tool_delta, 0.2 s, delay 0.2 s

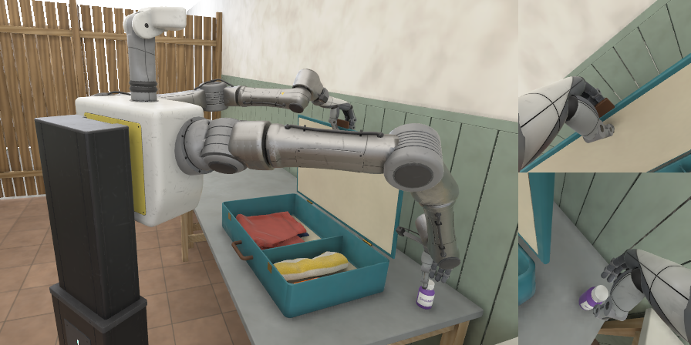R 543 593 870, -2 100 -1, 77 2 64, 57, tips 13 15 134, 24 88 135, 6 89 135, -11 89 132. L 316 212 1198, 27 95 12, -88 30 -36, 26, tips 15 -29 134, 25 -72 135, 7 -72 135, -11 -72 132. Base. Camera 685, 1 30 95, 100 -5 0

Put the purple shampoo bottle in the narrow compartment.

R500501511501500500498t500501500i500499500m500498500r500498500 L500500500500500500499t500499500i500500500m500500500r500500500 B500500500
